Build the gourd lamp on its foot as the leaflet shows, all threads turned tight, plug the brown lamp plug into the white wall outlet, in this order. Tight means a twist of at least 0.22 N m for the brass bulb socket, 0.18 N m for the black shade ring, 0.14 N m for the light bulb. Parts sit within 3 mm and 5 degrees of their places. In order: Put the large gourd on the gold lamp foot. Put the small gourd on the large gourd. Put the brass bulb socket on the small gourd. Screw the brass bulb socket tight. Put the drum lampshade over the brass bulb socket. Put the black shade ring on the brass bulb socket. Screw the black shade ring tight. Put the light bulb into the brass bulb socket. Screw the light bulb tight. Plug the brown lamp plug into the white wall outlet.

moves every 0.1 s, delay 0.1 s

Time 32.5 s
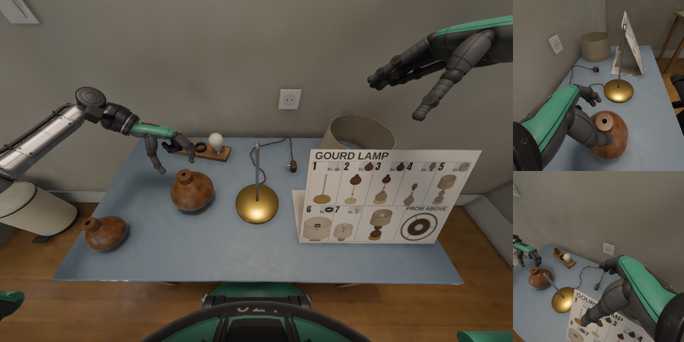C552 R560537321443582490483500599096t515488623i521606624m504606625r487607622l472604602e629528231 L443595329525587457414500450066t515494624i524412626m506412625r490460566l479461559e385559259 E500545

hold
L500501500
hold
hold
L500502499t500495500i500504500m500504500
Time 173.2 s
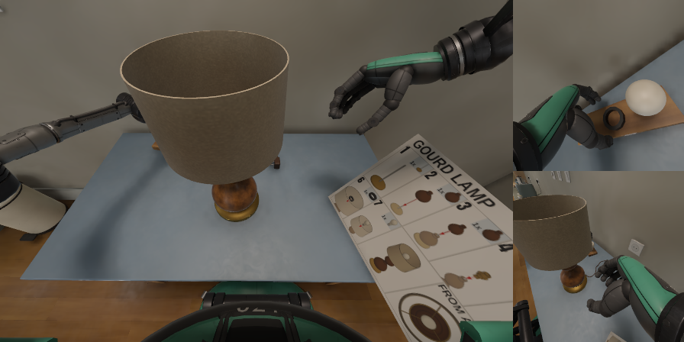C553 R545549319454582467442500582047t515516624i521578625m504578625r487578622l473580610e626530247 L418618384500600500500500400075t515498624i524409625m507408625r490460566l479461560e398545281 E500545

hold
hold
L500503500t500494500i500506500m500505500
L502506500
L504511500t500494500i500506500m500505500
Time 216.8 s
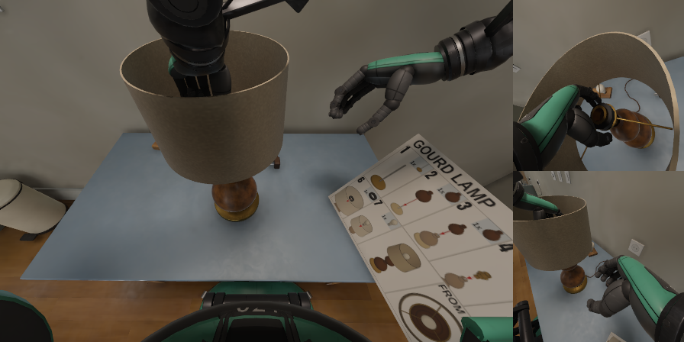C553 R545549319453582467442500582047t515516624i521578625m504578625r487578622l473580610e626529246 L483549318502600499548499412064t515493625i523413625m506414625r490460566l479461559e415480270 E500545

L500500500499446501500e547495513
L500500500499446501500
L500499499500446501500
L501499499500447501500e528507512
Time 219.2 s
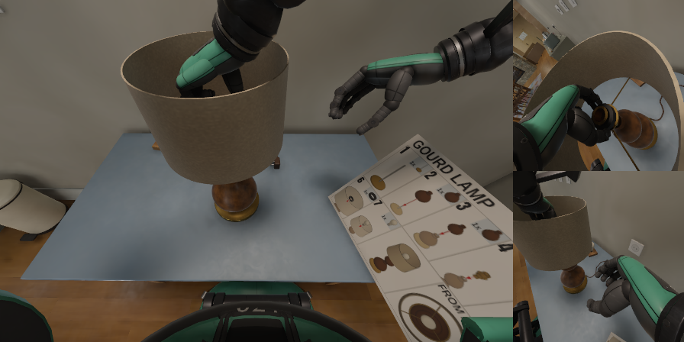C553 R545549319453582467442500582047t515516624i521578625m504578625r487578622l473580610e626529246 L483549318500600500591500458048t515485624i523421625m506423625r490460561l479461555e432475273 E500545

L499500501500554500500r500499497l500499498
L499500501500554499500
L500500501500554499500e447526486
L500500500500554499500t501486498i500507499r499499499l500499499
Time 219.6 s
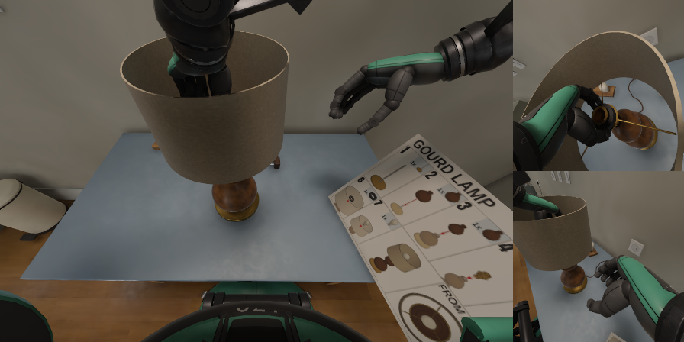C553 R545549319453582467443500582047t515516624i521578625m504578625r487578622l473580610e626529246 L482549319500600499535499406048t515485624i523421625m506423625r491459558l479460552e411482269 E500545

L500500500500554500500m500506498
L500500500500553500500t501487498r499499499l500499499e464536490
L500500500500552499500m500506499r500499499
L500500500500551499500r500498499
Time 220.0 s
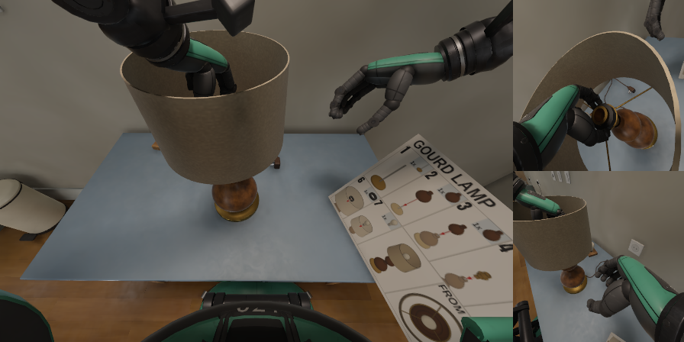C553 R545549319453582467443500582047t515516624i521578625m504578625r487578622l473580610e626529246 L482549319499600500459499409048t515485624i524420625m506422625r490459557l478459551e393496264 E500545

L500500500499552500500t502486498i499509499m500507498e491532510
L500500500499553500500
L500500500499554500500m500508498
L500500499499554500500
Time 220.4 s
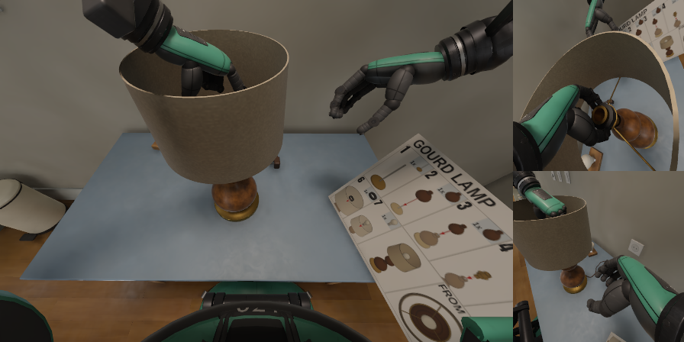C553 R545549318453582467443500582047t515516624i521578625m504578625r487578622l473580610e626529246 L482549319499600501408499460048t516484624i524420625m506422625r490457556l478458551e388508267 E500545

L500500499498555500500t500487498e525509531
L500500499498555500500
L500500498499555500500
L499500498499555501500e540505531
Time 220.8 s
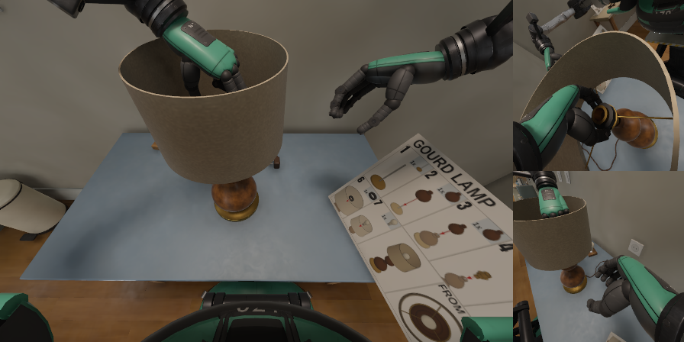C553 R545549319453582467443500582047t515516624i521578625m504578625r487578622l473580610e626529246 L483549320500600501407499536048t516484624i524419625m506421625r490457556l478458551e397513279 E500545

L500500498499556501500e546498529
L500500498499556501500e545495523
L500500497499555502500
Re500501500 L500500497500554502500e541479510
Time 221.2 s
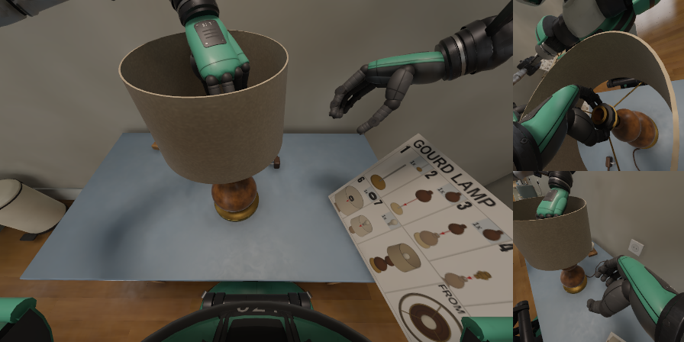C553 R545549319453582467442500582047t515516624i521578625m504578625r487578622l473580610e626529246 L483549319501600501460500591048t514484624i524420625m506421625r490457556l478458551e414514291 E500545

L500499498500553501500e542451497
L500499498500552501500t503485499e542438485
L500499498500551500500e537449482
L499499498500536500500e523470487
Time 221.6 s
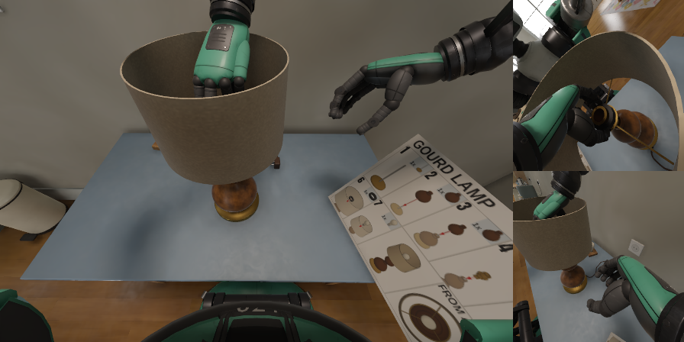C553 R545549319453582467442500582047t515516624i521578625m504578625r487578622l473580610e626530246 L484550319500600500534500594048t515485624i524421625m506423625r490457556l478458551e431499291 E500545

L499499499500516500500
L499499500500504500500t501486498i499507500m500505499
hold
Lt501487498
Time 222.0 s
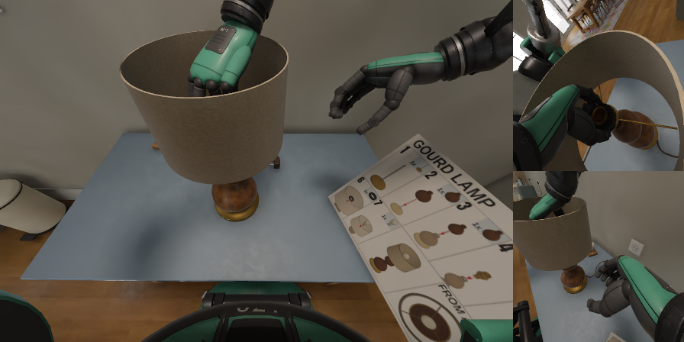C553 R545549319453582467442500582047t515516624i521578625m504578625r487578622l473580610e626530246 L484549318500600500563500578048t516486625i524421625m506423625r490457556l478458551e436491287 E500545

Lt501489498i500505499m500504499
Lt500496500i500502500m500502500
L500499500500499500500t500501500i500499500m500499500
L500499500500497500500m500499500
L500500500500494500500t500501500i500498500m500498500
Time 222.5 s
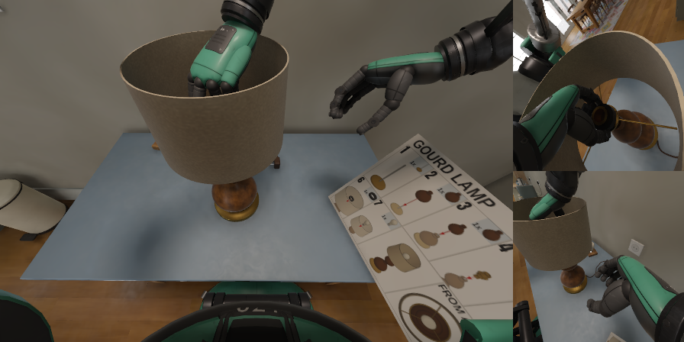C553 R545549319453582467442500582047t515516624i521578625m504578625r487578622l473580610e626530246 L484549318500600500562500578050t515487625i524420626m506422625r490457556l478458551e437491287 E500545

L500500500500478500500t500502500i500498500m500498500e490509504
L499500501500458500500t500505500i500496500m500495500
L498500501500446500500t500506500i500495500m500493500r500501502l501502503e474506498
L497500501500444500500t500504500r500502506l501502506e465509496
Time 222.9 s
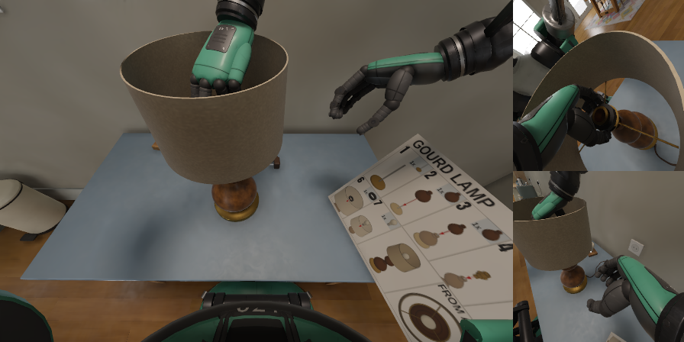C553 R545549319453582467442500582047t515516624i521578625m504578625r487578622l473580610e626530246 L484549318500600500535500594056t515489625i524418626m506419625r490457556l478458551e433494289 E500545

L498499500500444499500r500501504e452521496
L498500500500443499500r500501506l500500502e445531494
L498500500500442499500r500501505l500500502e444534488
L498500500500442499500r500502503
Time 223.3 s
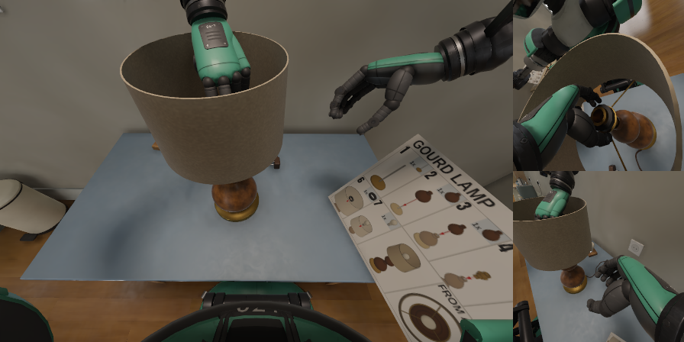C553 R545549319453582467443500582047t515516624i521578625m504578625r487578622l473580610e626530246 L483550319499600501457499590064t515493625i524414626m506414625r490459562l479461556e415501287 E500545

L499498500500443499500r500500502
L500498499500443499500r500500501l500500502e462495465
L501499498500443499500
L500499499501443499500e475485463
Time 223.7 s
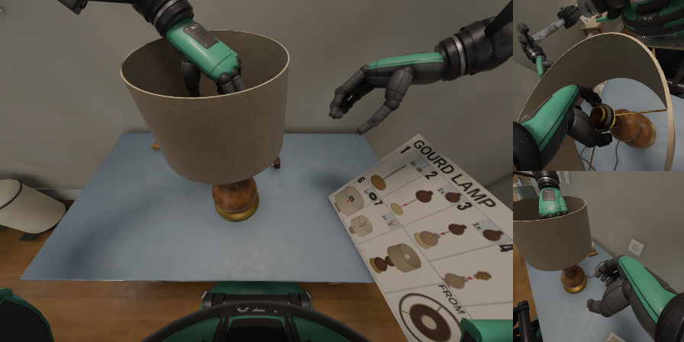C553 R545549319453582467442500582047t515516624i521578625m504578625r487578622l473580610e626530246 L483549319499600500404499529065t515494625i524414626m506414625r490460566l479461558e397505276 E500545

L500499499501446499500
L501499499501449499500e495473471
L502499499501451499500
L502499499501453500500
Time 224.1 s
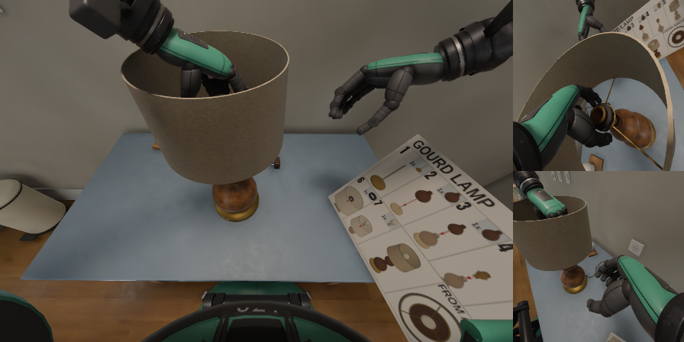C553 R545549319453582467442500582047t515516624i521578625m504578625r487578622l473580610e626530247 L483550319500600499411499454065t515494625i524414626m506414625r490460566l478461559e391498263 E500545

L501499499500454500500e515475494
L500500499500452501500e516487508
L500500500501449501500e521494521
L500500500501447501500e531490526
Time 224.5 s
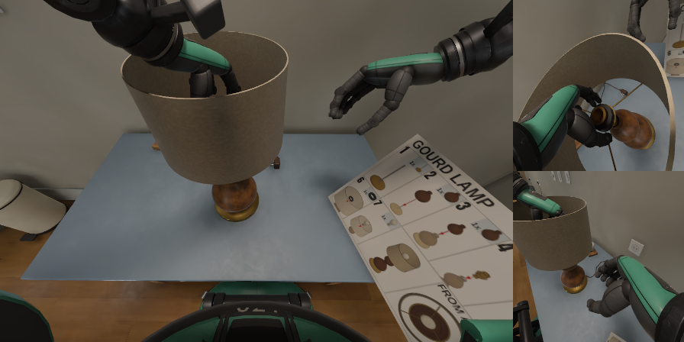C553 R545549319453582467442500582047t515516624i521578625m504578625r487578622l473580610e626530247 L483549319501600499460499408065t515494625i524414626m506414625r490460566l478461559e396488260 E500545

L501499500501445501500
L502499499501443501500
L501499498500443501500e558477515
L501499499500443501500
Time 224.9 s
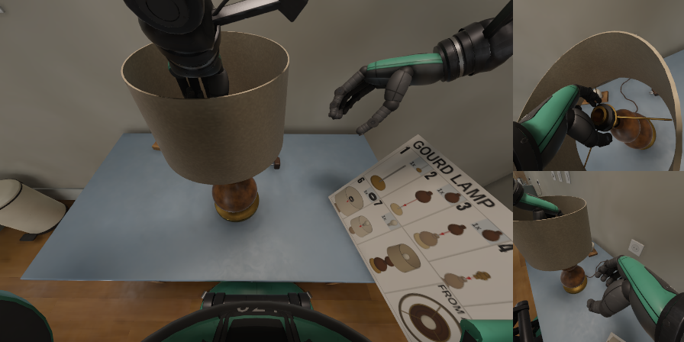C553 R545550319453582467442500582047t515516624i521578625m504578625r487578622l473580610e626530246 L483550319501600500536499407065t515494625i524414626m506414625r490460566l478461559e411482269 E500545

L500500500499443501500e552491513
L500500500499443501500
L500500499499444501500
L501500499499444501500e536503510
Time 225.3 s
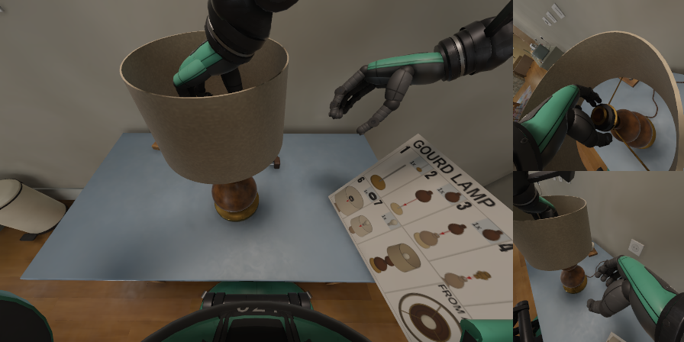C553 R545549319453582467442500582047t515516624i521578625m504578625r487578622l473580610e626530246 L483549319501600500593499463065t515494625i524414626m506414625r490460566l478461559e432477275 E500545

L501500499499445501500
L501498500500462501500
L500500500500484500500
L499500499500497500500
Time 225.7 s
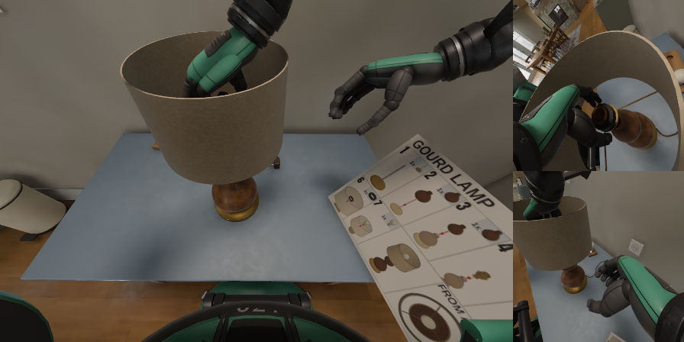C553 R545549319453582467442500582047t515516624i521578625m504578625r487578622l473580610e626530246 L483549318500600501594500533065t515494625i524414626m506414625r490460566l478461559e443479279 E500545

hold
Lt500499500i500501500m500502500
Lt500493500i500506500m500507500
Lt500489500i500511500m500512500
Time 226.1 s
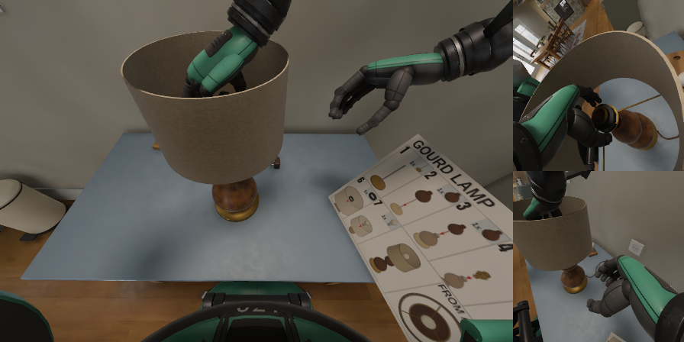C553 R545549319453582467442500582047t515516624i521578625m504578625r487578622l473580610e626530246 L483549318500600501593500536064t515493625i524414626m506414625r490460566l478461559e443480279 E500545

Lt500489500i500510500m500506500
L500500500500501500500t500497500i500501500m500505500
L500500500500502500500t500495499i500503499m500502499
L500500500500504500500t501487498i499507499m500506498r500500497l501500498
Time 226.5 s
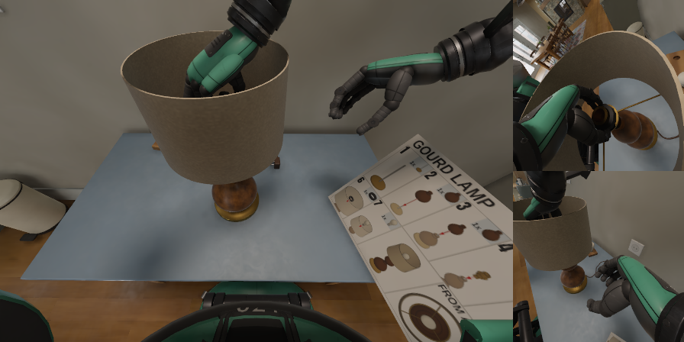C553 R545549319453582467442500582047t515516624i521578625m504578625r487578622l473580610e626530246 L483549318500600500593500536050t515487625i524421626m506422625r490460566l478461559e443480279 E500545

L500500500500521500500t501479496i499512498m500509497e495495494
L499499500500541500500r500500497l501500497
L499499499500553500500t502478496i499514498m500512498r500500497e476490487
L499499499500556500500r500500497l501500498
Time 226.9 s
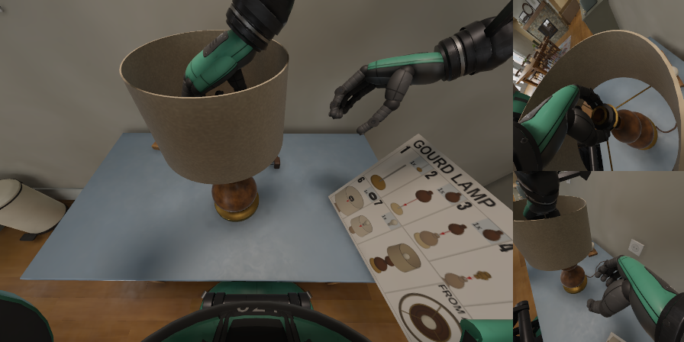C553 R545549319453582467442500582047t515516624i521578625m504578625r487578622l473580610e626530246 L483549318500600500600500506048t515485624i524421625m506423625r490460563l479461557e440478277 E500545

L500499500500557500500t502479496r500500497l500500498e462496485
L500500500500557500500r500500497l500500498
L501500499500557500500e444518494
L501500499500557499500r500499497l500499498
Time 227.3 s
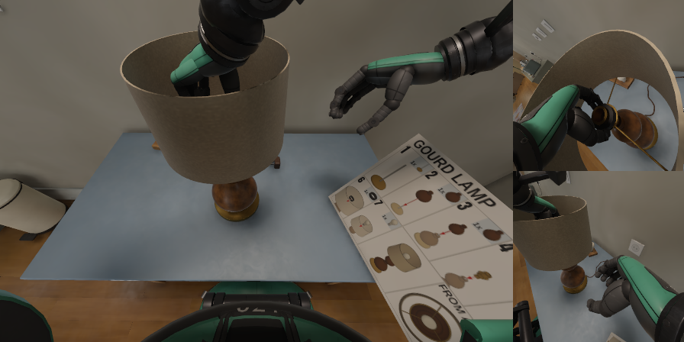C553 R545549319453582467442500582047t515516624i521578625m504578625r487578622l473580610e626530246 L483549318500600500573500432048t515485624i524421625m506423625r490460560l479460554e425476271 E500545

L501500499500556499500
L501500498500556499500e446532484
L501500498500556499500r499499499l500499498
L500500498499555499500
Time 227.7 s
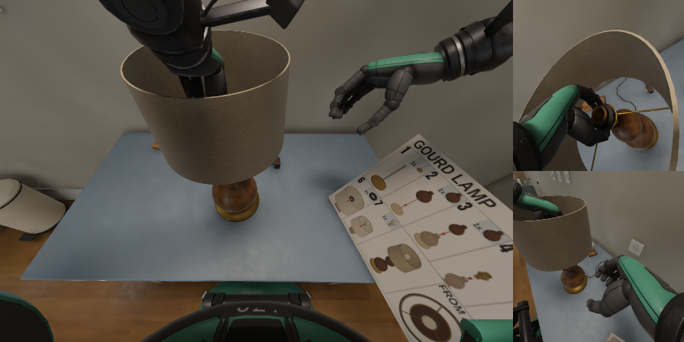C553 R545549319453582467442500582047t515516624i521578625m504578625r487578622l473580610e627530246 L483549318499600500501500400047t515484624i524421625m506422626r490459557l479460552e402488267 E500545

L500500498499553499500e470534491
L500500498499551499500r500498499
L500500497500541499500
L500500497499522499500
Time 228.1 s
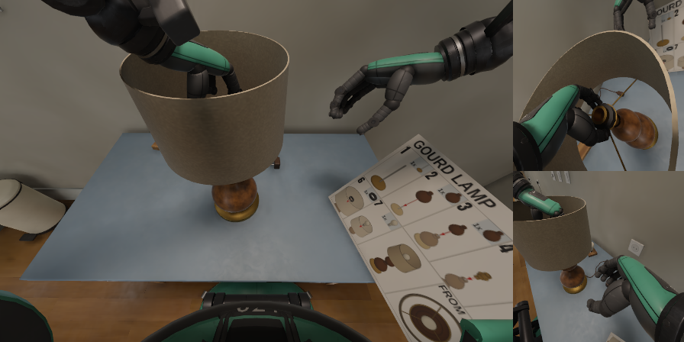C553 R545549319453582467442500582047t515516624i521578625m504578625r487578622l473580610e626530246 L482549319499600501431500427048t516484624i523420625m506423626r490458556l478459551e389502264 E500545

L500500496499508499500t497480496
hold
Lt493480496
L500500495498502500500
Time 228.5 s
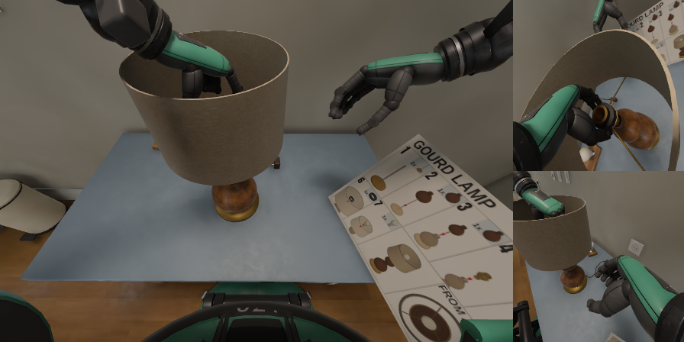C553 R545549319453582467442500582047t515516624i521578625m504578625r487578622l473580610e626530246 L482549319500600502419501442047t520484624i523420625m505424626r490457556l478459551e387506264 E500545

L500500495498503500500t492480496
L500500495498508500500
L500500495498514500500
L499500495499515500500t491480496
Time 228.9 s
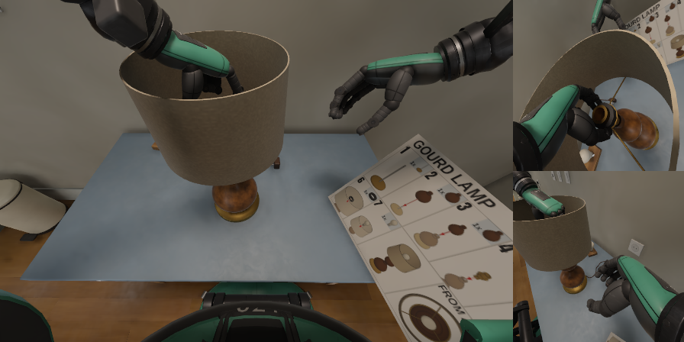C553 R545549319453582467442500582047t515516624i521578625m504578625r487578622l473580610e626530246 L482549319500600501416501445048t520484624i523420625m505423626r490457556l478459551e387506264 E500545

L499500496499510500500
Lt489481496
hold
Lt488481496i501517498m502512496
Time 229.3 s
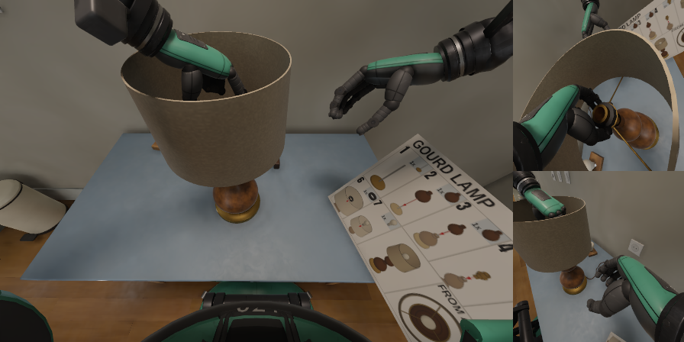C553 R545549319453582467442500582047t515516624i521578625m504578625r487578622l473580610e626530246 L483549319500600501410501456048t520483624i523419626m505423626r490457556l478459551e387508266 E500545

hold
L497500498499503500500t487481496
L499500499499505500500
L501500498498508500500t498485497
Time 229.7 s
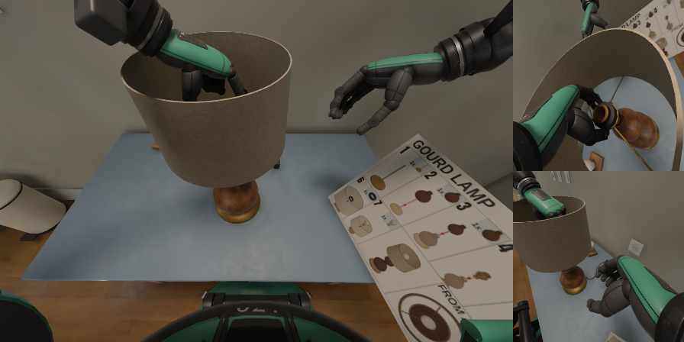C553 R545549319453582467442500582047t515516624i521578625m504578625r487578622l473580610e626530246 L483549319500600501410501457045t510481624i525419626m507423625r490457556l478459551e387508266 E500545

L500500498498509500500t502486498
L500500497499509500500
hold
Lt500484496i498517497
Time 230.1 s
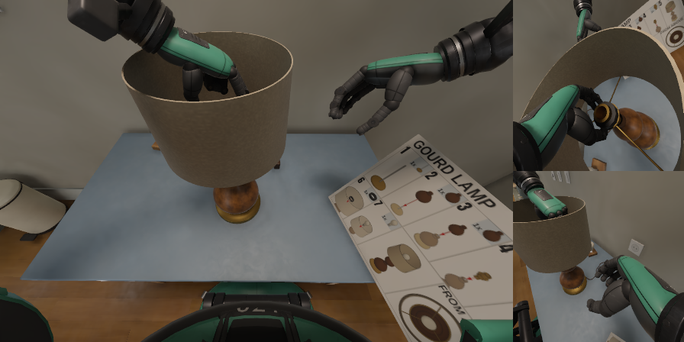C553 R545549319453582467442500582047t515516624i521578625m504578625r487578622l473580610e626530246 L483549319500600501406501467044t512482624i525419626m507425625r490457556l478459551e389509268 E500545

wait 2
Lt500490499i500509499m500505499
L499500495498502500500t500499500i501501500m500501500
Lt500501500i501499500m500499500
Lt500502500i500499500m501499500
